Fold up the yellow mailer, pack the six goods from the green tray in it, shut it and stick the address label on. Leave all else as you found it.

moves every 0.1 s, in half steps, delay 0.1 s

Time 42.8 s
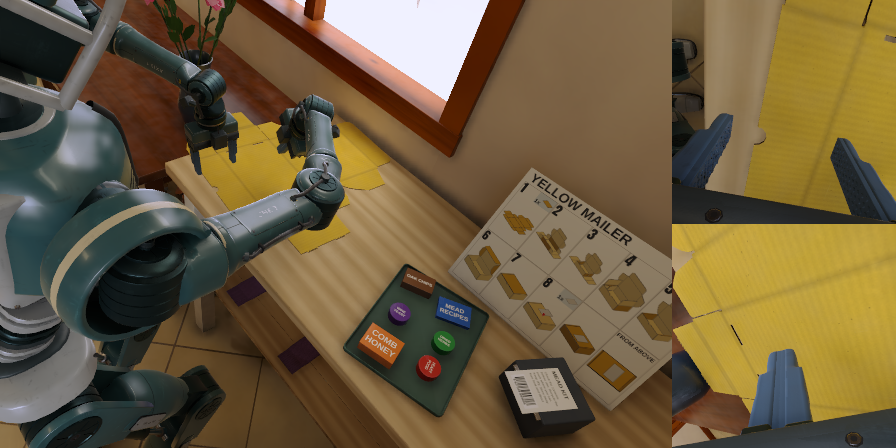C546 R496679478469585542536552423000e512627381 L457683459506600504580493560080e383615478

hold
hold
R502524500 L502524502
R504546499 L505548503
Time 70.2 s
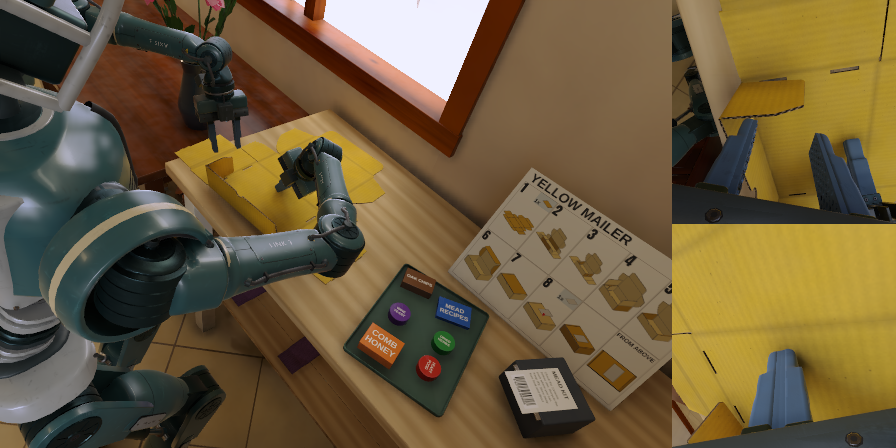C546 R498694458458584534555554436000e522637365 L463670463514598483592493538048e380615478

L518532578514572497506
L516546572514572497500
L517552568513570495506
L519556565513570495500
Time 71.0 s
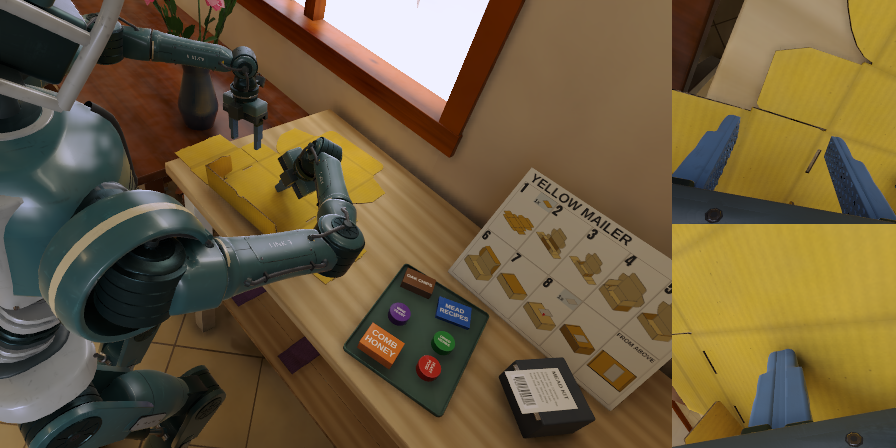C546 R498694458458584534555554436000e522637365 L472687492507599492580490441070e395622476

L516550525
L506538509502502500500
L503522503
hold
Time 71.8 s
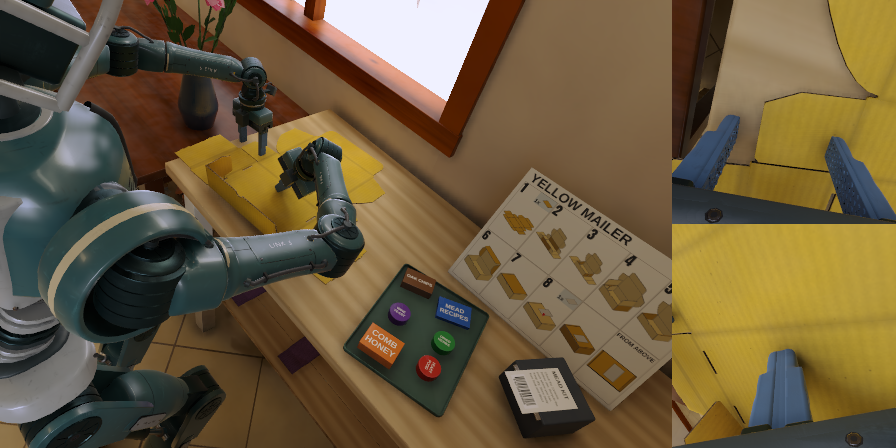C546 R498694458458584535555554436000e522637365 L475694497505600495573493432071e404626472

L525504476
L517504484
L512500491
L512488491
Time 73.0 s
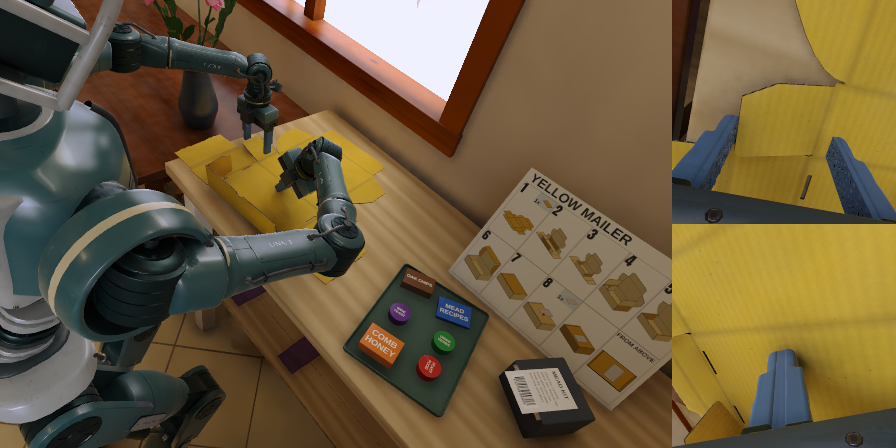C546 R498694458458584534555553436000e523637365 L478687493505600496573494432072e405623472

L549462454487502487481
L553482453486502483500
L557506452489504478477
L557534462494504473500
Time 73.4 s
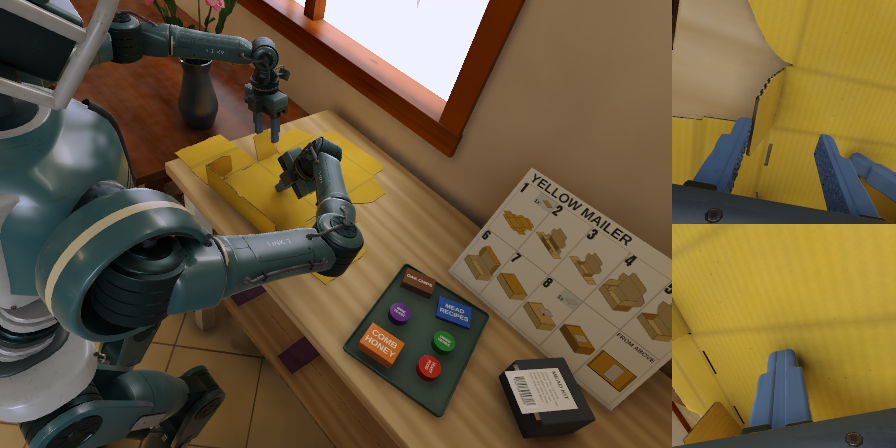C546 R498694457459584535555553436000e522637365 L486675486512599492573485433047e407618472

L552554474497502470490
L542570488500502471500
L545556482498502472500
L533546482498502482500
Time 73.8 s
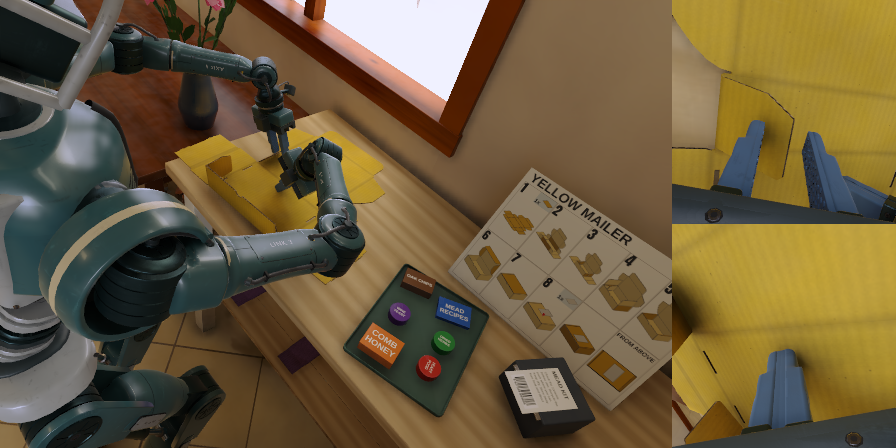C546 R498694458458584534555554436000e523637365 L496684480530595490567471431032e407624472

L520544487496502491500
L511530493
L499510496500500500500
L467490483501500506500
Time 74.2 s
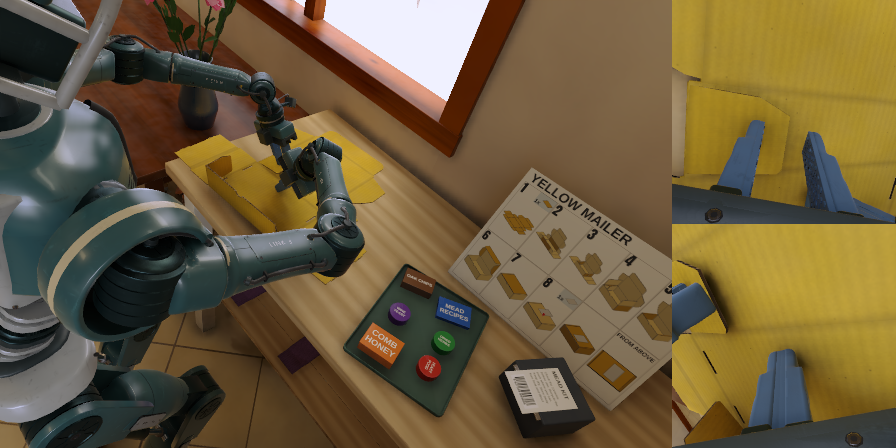C546 R498694457458584534555554436000e522637365 L499690478536593489564466431032e407629470

L431474468501498512504
L405472468502498516500
L395486481500498518511
L392496510500498518500
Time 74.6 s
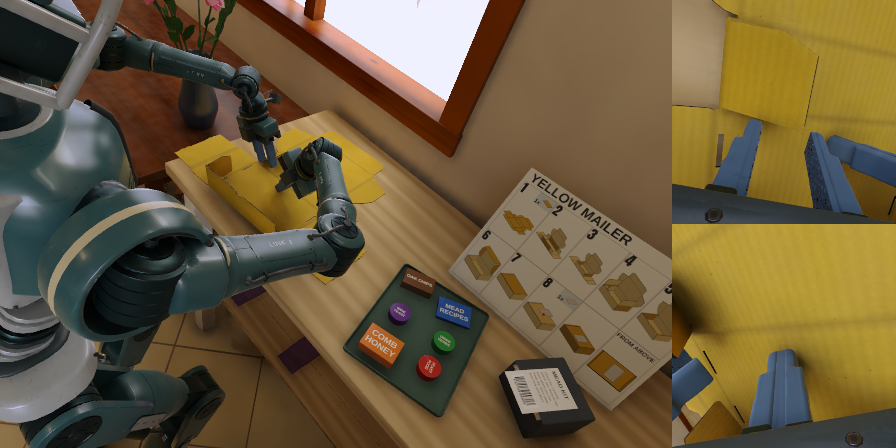C546 R498694457458584534555554436000e522637365 L485685472529595491567473431041e397625475

L390502541500500516511
L392508555502500518500
L392512559502498518511
L396516558502498518500
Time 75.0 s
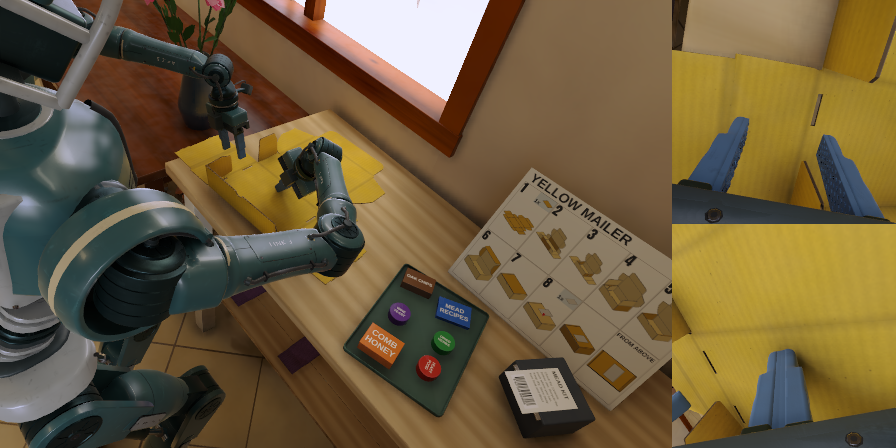C546 R498694458458584534555554436000e522637365 L462686479517598493571482431060e381622478

L400524556502500516505
L423534542501500514500
L451540529
L477536515501500506500e496504499
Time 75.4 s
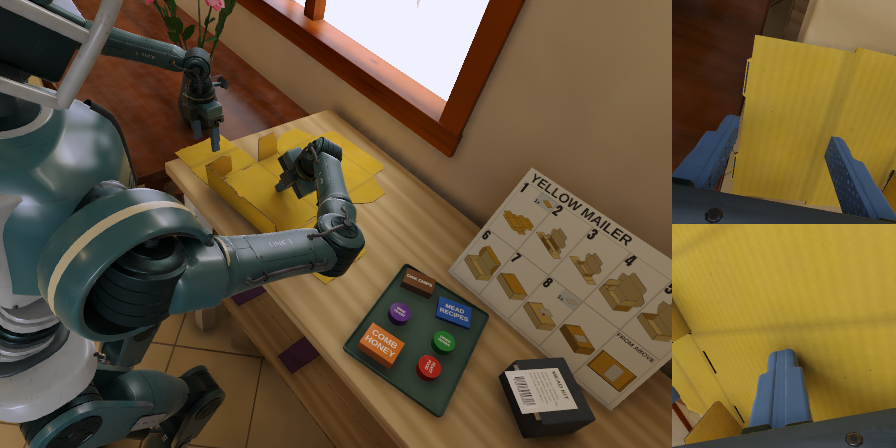C546 R498694458458584534555554436000e522637365 L444691489508599494572490432070e368622477

L493528506e500498500
Le506502501
hold
hold
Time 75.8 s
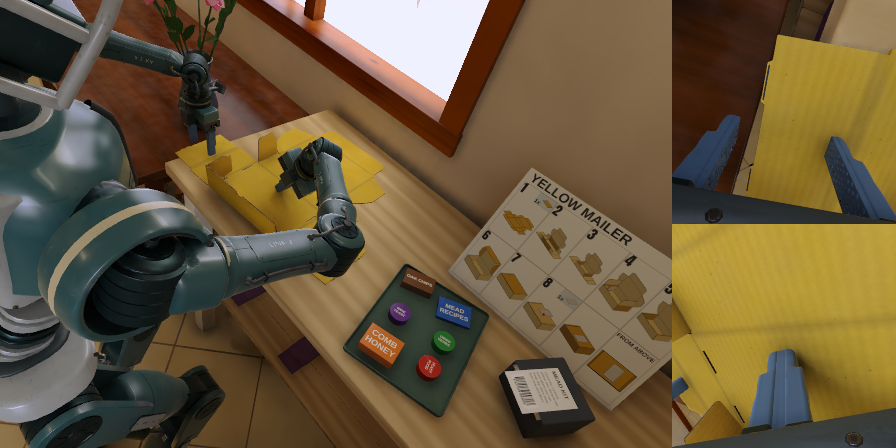C546 R498694457458584534555554436000e522637365 L442695490506600494572491432070e368622477

hold
L511504495
L520504489500498500500
L525504482
L523504483
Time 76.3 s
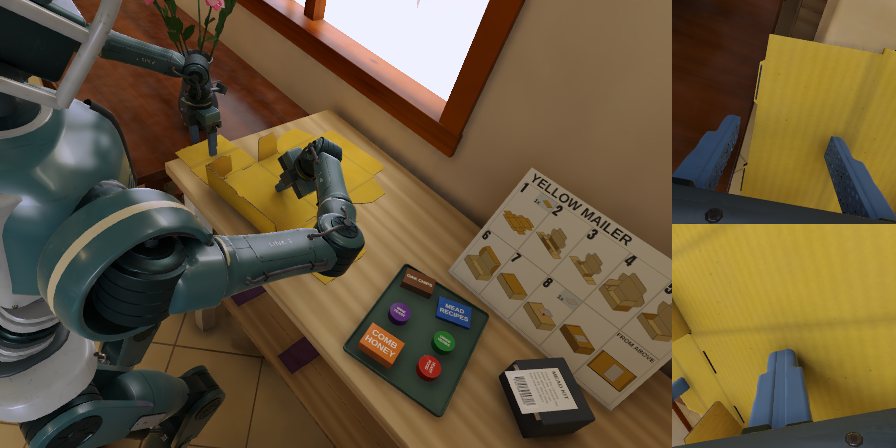C546 R498694457458584534555554436000e522637365 L444695489507600494573491432070e369623477

L514502491
L512496491
L514474491
L517448486
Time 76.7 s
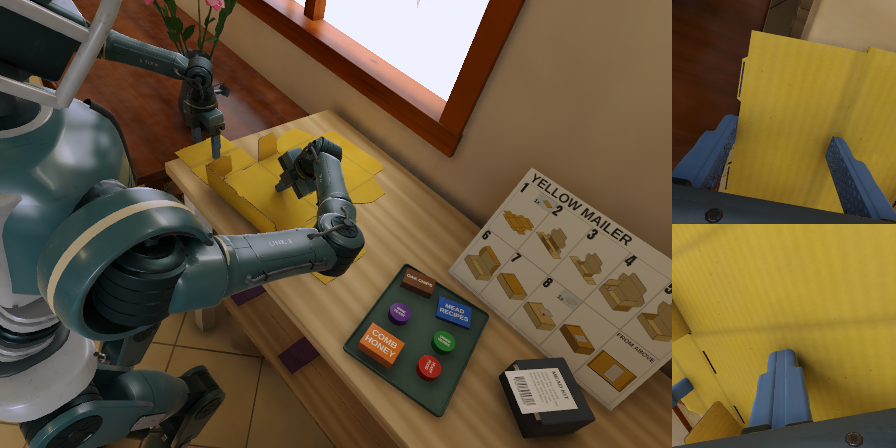C546 R498694458458584534555553436000e522636365 L445694488506600495573493433072e371623477

L526432480
L535430472
L541430464
L548430458
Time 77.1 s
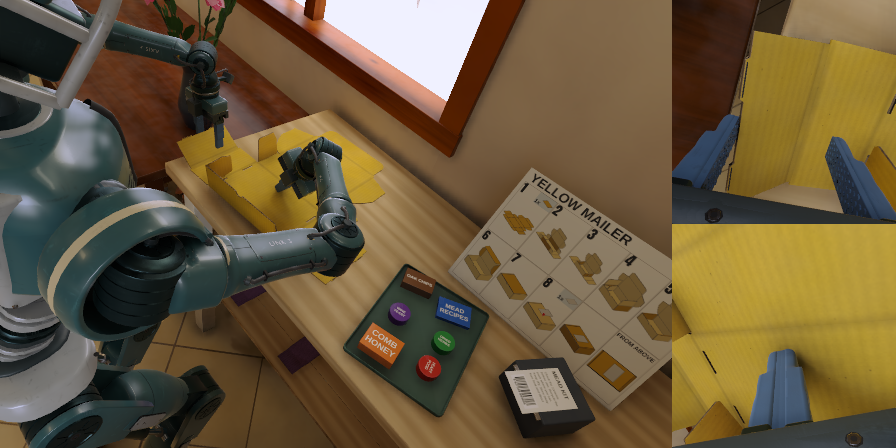C546 R498694457458584534555553436000e522637365 L449682485506600495573493432071e372618478

Re493514504 L558434450e548470502
L565444444e560470501
L571458441
L563470445
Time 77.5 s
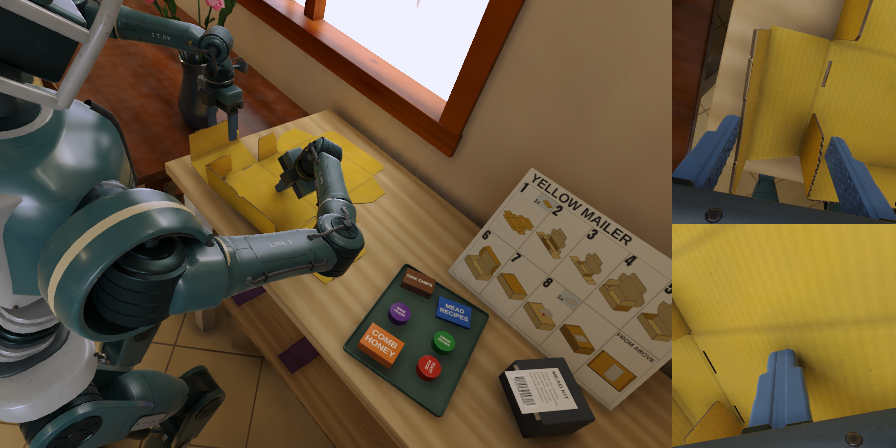C546 R498694457458584534555554436000e522637365 L459668474506600495573492432070e381612478

L530470477
L494466510
L476460528
R495530495 L477460526498500498488
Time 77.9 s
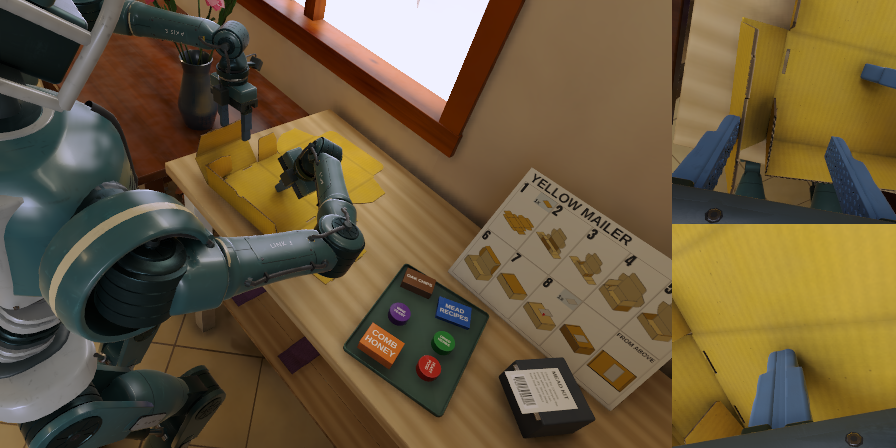C546 R498694457458584534555554436000e522637365 L466660468506600495573492432070e388609478

R494512493 L505470505498502492500
R497486488494500499500 L539482481497502488473
R505446468492508502500 L556496469497502486500
R516412445490520502514 L558506468498502484476
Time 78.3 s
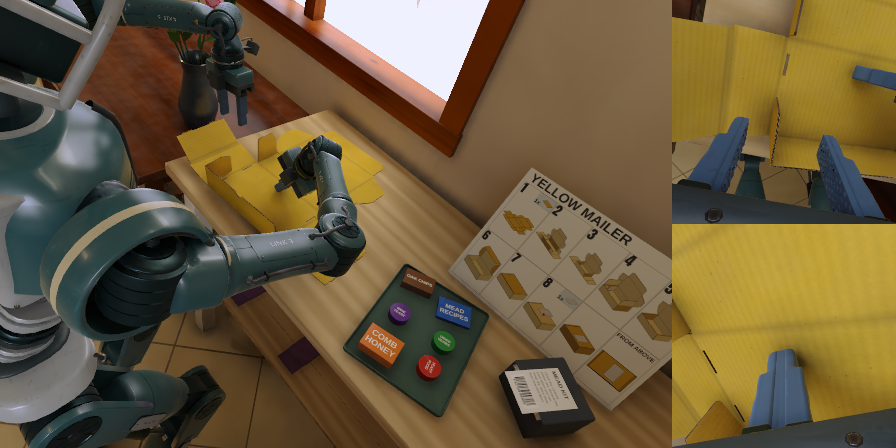C546 R497693457458585533555552435000e523636365 L467654469511599493572487432052e386607478

R518414418482540504508 L556512469498502484500
R512434401475556508512 L557514471499500486478
R506450390471564509500e542452406 L555516471499500486500
R501458387471564509515e533452410 L553520474498502484481
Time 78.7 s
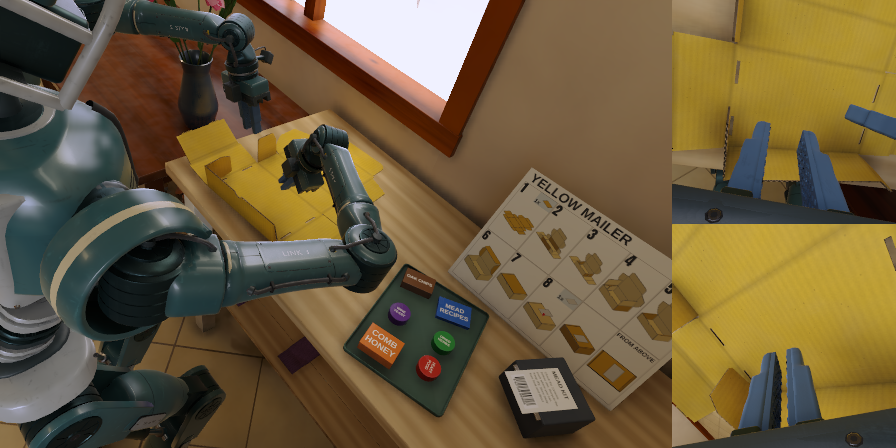C546 R500676441464587533534545418011e533627350 L479655463521597492569479431019e393610477

R488470384471566509500 L546538477498502484500
R477482382471566509511 L538560479496502482500
R466492385471566509500 L527586486497502478500
R456502387471566507511 L518604490497502476500
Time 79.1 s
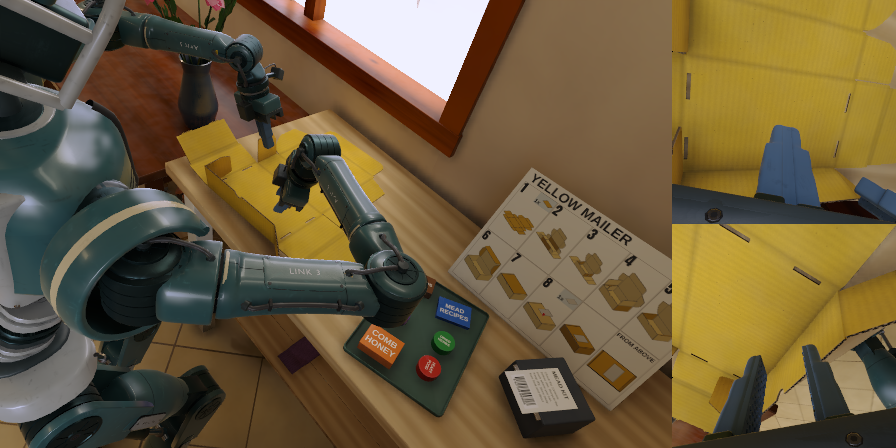C546 R498669418474592530489528405035e539619331 L489663458532594490566470431000e397615476

R453514392469566507500 L513610493497502478500
R459530401471562509513 L509600496498502480500e480554494
R476568430477550507500 L506574499
R491596461485536505500 L500548500
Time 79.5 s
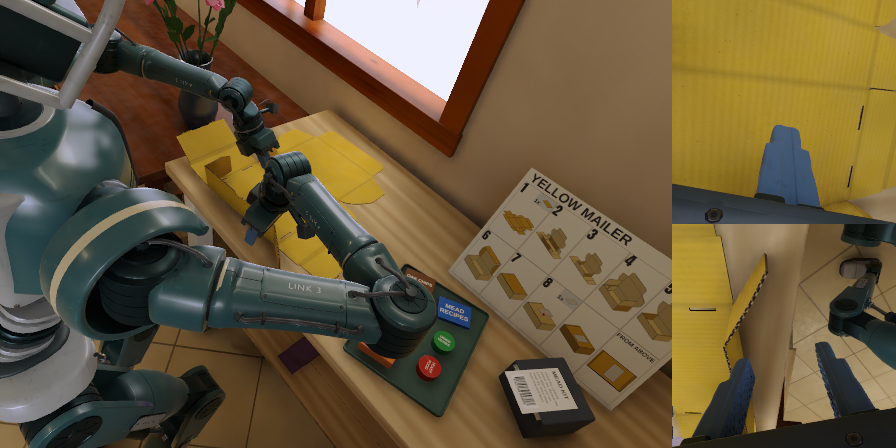C546 R489672396480596522445507417055e539618320 L492685456546588487559459431000e393628475

R498578484490518502500 L500534500
R501538496496506501500 L498530500
R500510500 L500524500
R500504500 L498526500500500500500
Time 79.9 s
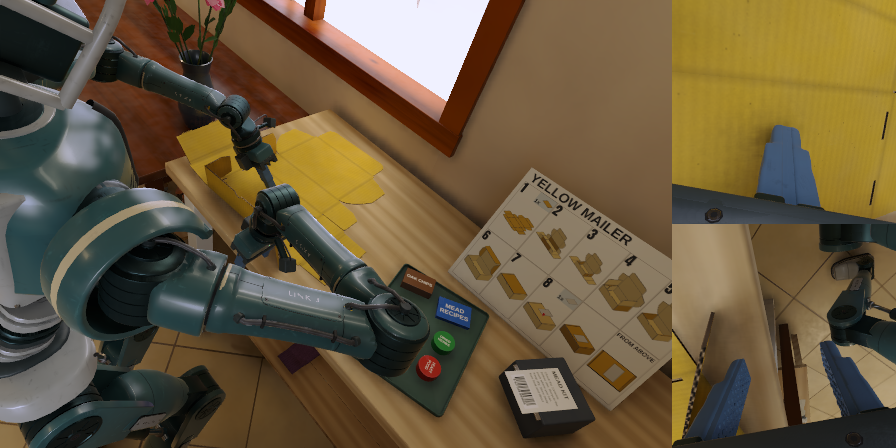C546 R488686391481597517431500427058e538624319 L493693456548587487558458431000e393632474

hold
L498524500
hold
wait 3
R503500503
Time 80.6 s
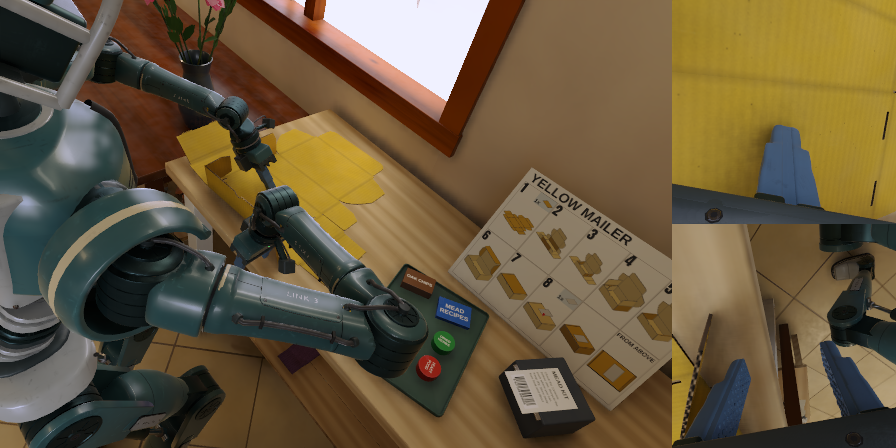C546 R488687390481597518432500427058e538624319 L493693456549586487557457431000e393633474

hold
hold
hold
R522512516 L500528500
R545520527e502496500 L500530500
